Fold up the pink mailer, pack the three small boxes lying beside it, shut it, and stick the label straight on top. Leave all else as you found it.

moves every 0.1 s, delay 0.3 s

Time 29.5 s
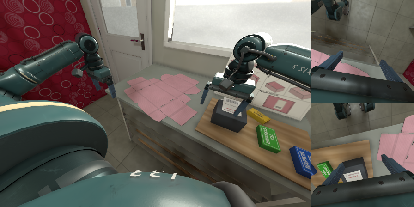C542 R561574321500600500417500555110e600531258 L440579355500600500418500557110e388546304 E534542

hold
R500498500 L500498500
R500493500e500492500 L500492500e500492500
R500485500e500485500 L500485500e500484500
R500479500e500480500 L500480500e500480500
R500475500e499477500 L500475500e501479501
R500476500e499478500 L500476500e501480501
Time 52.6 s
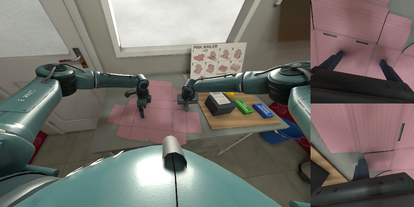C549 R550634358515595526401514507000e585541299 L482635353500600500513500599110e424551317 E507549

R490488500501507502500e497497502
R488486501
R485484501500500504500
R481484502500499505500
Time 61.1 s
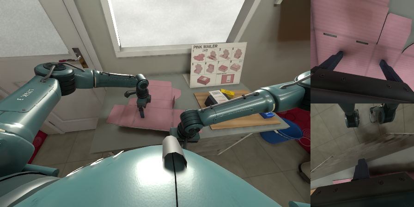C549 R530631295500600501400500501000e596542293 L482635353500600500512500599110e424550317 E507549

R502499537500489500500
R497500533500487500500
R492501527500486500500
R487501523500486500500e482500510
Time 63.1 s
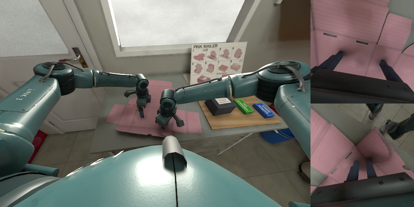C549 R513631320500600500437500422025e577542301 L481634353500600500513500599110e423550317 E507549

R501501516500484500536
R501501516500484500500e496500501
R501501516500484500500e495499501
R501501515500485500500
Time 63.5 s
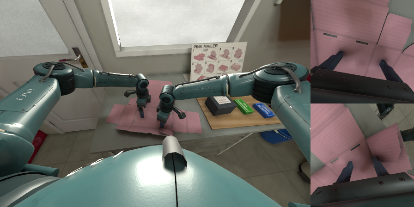C549 R513630326500600500458500409061e576543302 L482634353500600500513500599110e424550317 E507549

R501501513500487500500
R501501511500489500500
R500501506500493500500
R499503500
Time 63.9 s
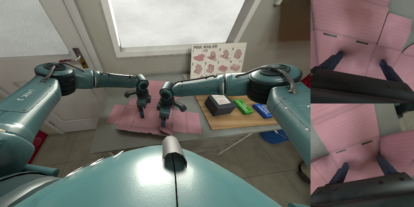C549 R513631332500600500480500402084e574544302 L482635353500600500513500599110e424550317 E507549

R499504497
R499506497
R500507499
R500506500
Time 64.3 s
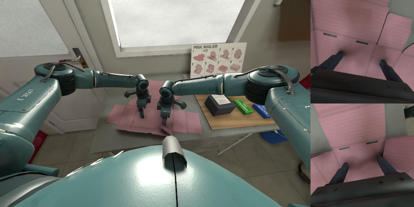C549 R513632334500600500489500401084e574545302 L482635353500600500513500599110e424550317 E507549

R500506500
R500506501
R500507501
R500509501
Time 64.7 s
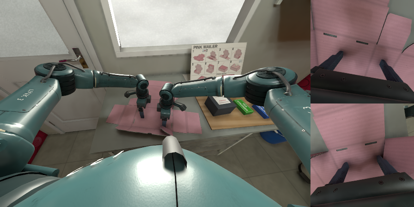C549 R513634333500600500489500401084e574546302 L482635353500600500513500599110e424550317 E507549

R500512501
R500515501
R500516501
hold
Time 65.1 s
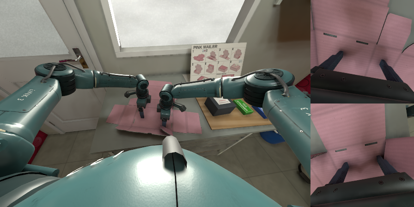C549 R513635333500600500488500401084e573547302 L481635353500600500513500599110e424550317 E507549

hold
R502516499 L496511496
R503517498 L496503495499499501460
L492495491500495501460
R504517498 L488486488500490500460
L485476486500486500460
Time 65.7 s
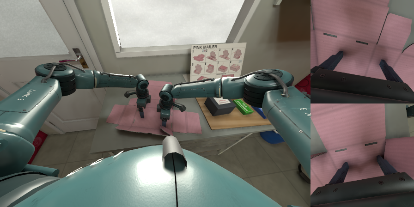C549 R513635333500600500489500401084e573548302 L481635353500600500513500599110e424550317 E507549

L483471483500483500460
L482470481500482500460
L481471481499482500460
Re500508499 L482476478499482500460e475484487
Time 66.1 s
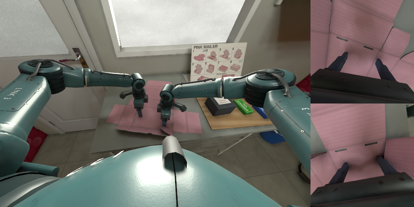C549 R513635332499600500489500401084e574547302 L477629347500600500499500600079e416546315 E507549

L482481474499481501460
L482488470499481501460
L483493467499482500466
L482496465499482500500
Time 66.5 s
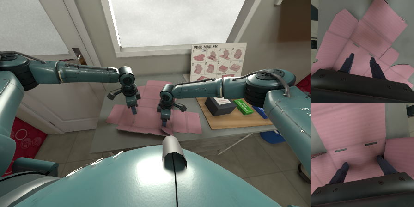C549 R513635333499600500489500401084e574547302 L469616337500600501472499596043e404539309 E507549

L482497465500482500500
L483497465499481500500
L483498466499481500500e480498478
L486507472499482500500
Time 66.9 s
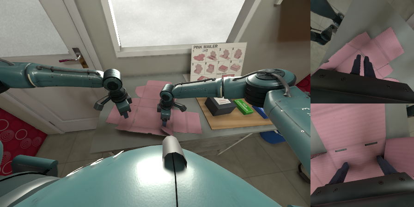C549 R513635333499600500489500401084e574547302 L461611322500600500446500584007e392537301 E507549

L490517480499482500500
L494529489499481500500
L498538497500481500500
L499540502500482500500
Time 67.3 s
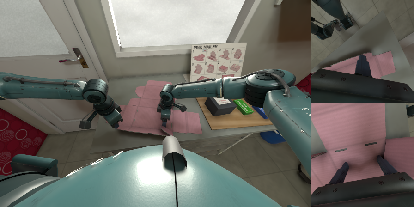C549 R513635333499600500489500401084e574548302 L454611307500600500424500565000e383537292 E507549

L500536508500483500500
L502522522499486500500
L505508536499490500500e513500515
Re497505500 L507501542500492500500e514496517
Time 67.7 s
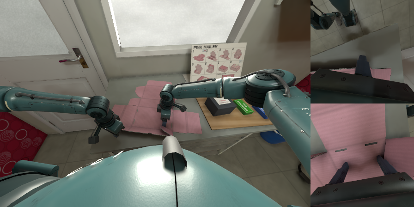C549 R513635332499600500489500401084e574547302 L452626304500600500409500541000e383544291 E507549

R503517497 L509500545501493500500
R503517497500499499500 L515500540500493500500
L523500534500493500500
L532500523500494500500
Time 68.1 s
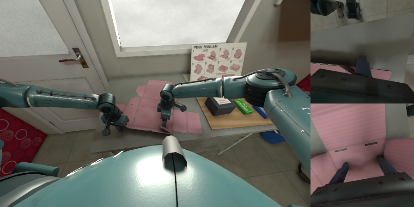C549 R513635333499600500487500401084e574547302 L453631317500600500403500525000e388546297 E507549

L538500511500496500500e532502522
L538501496
L533501483
L523501478
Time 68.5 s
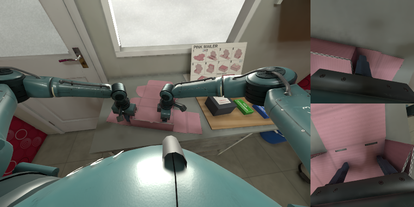C549 R513634333500600500487500401084e574546302 L463631331500600500401500515000e399547305 E507549

L512500483
L504499502500500501500
L499498524499501502500
L496497542499502502500
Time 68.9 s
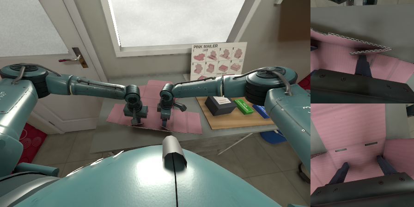C549 R513634333499600500487500401084e574546302 L476631325500600500401500513000e409548311 E507549

L494496550500502503500e512493506
L485496551500502504500
L476496548500502504500
L468498544500502503500
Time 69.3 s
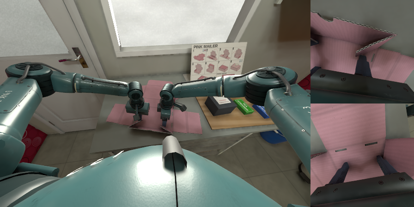C549 R513634333499600500487500401084e574546302 L477629333498600500401498514000e412548313 E507549

L464499541500503503500
L463499539500503503500
L465500537500502503500
L473508529e506504502
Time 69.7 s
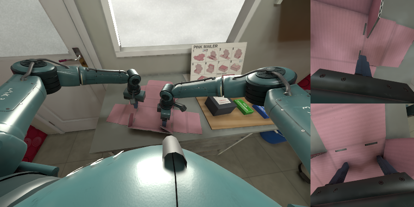C549 R513634333499600500487500401084e574546302 L467628354493600500402493517000e415546314 E507549

L484517518501501502500e508505502
L493521509
L498520504
L501513501
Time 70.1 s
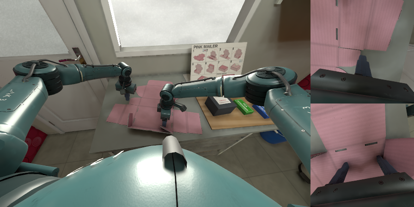C549 R513634333500600500487500401084e574546302 L452628369489599500403489520000e416548314 E507549

L501505501
hold
hold
hold
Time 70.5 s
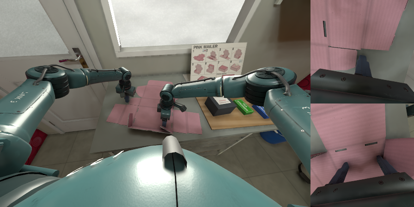C549 R513635333499600500487500401084e574546302 L450635371488599501403488521000e418552315 E507549

R502518498 L505503503499501500500
R501518498 L508502504
R501518499 L510502504500501500500
L509502502
hold
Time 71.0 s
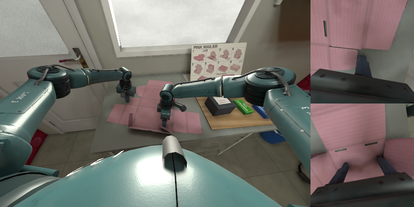C549 R513635333500600500487500401084e574546302 L451635372487599501403488522000e419552315 E507549

L506502502501501498500
L505501502507501497500
L505500502514502496500
L504499501517503495500
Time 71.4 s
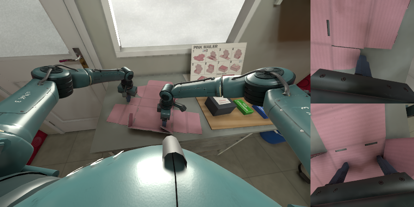C549 R514635333500600500487500401084e573546302 L452635372486599501403487522000e421552316 E507549

L505499501517503494500
L505498501516502494500
L506496500515500495500e483494492
L507494499510494497500
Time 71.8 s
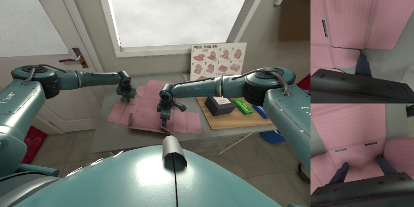C549 R513635333500600500487500401084e573546302 L452635373491597522403486522000e412550313 E507549

L508492498504489498500
L509489498501492498500
L511486498
L513485498499501497500
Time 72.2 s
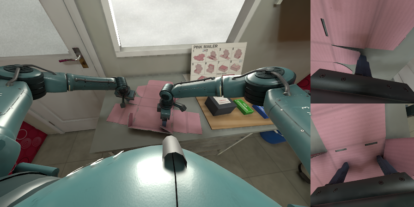C549 R514634333500600500487500401084e573546302 L453632373493591540402486513000e405548310 E507549

L516486498498501495500
L520488497498500493500
L524490496499500492500
L528496496499501492500
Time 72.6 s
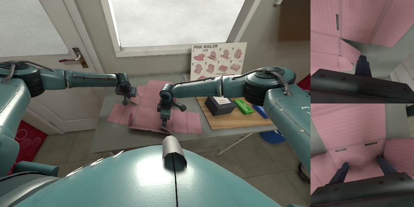C549 R514635333500600500487500401084e573546302 L456625372493591540401489509000e405546310 E507549

L530502496498501492500
L529504497499500493500e511501506
L528507498499500495500e514502507
L525512498
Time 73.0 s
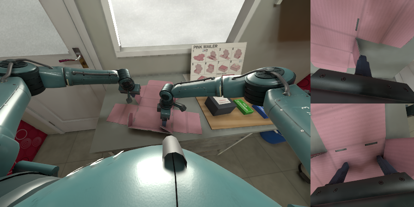C549 R513634333500600500487500401084e573546302 L466621370503592539400499509000e406545310 E507549

L521517499
L516520499
L511520500
L507518500
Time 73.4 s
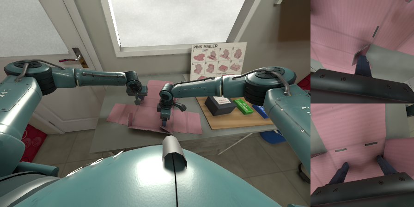C549 R513634333500600500487500401084e573546302 L478624368508592538401505509000e412546313 E507549

L504515501
L502511501
L501506502
L500495504496501501500
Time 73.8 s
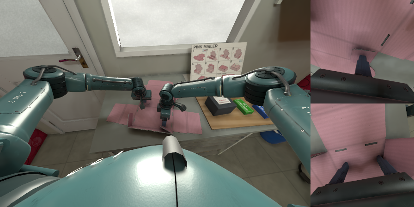C549 R513634333500600500487500401084e573546302 L482632368508592538401505509000e417551315 E507549

L500481508492502502500
L499464513489502503500
L496458516486502504500e514477507
L490468524485503504500e522484508
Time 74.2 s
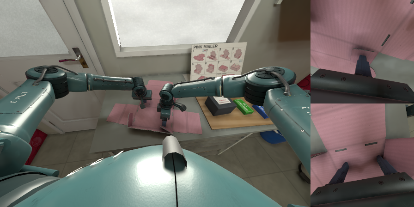C549 R513634333500600500487500401084e573546302 L482630368507593535401504510000e418552315 E507549

L483483533486503503500
L482505529488502502500
L486525521492501502500
L491534513496501502500
